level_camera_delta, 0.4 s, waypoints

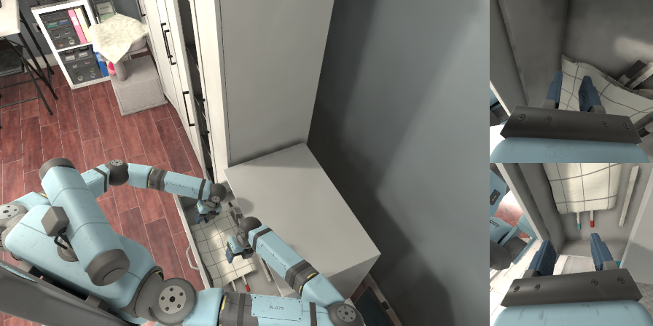R -39 1223 523, -26 96 -11, 89 28 37, 60. L -199 1366 748, -44 88 -18, 81 47 34, 30. Camera 2162, -1 79 61, 100 1 0

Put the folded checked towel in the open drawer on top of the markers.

R500500500 L500480499504500491510
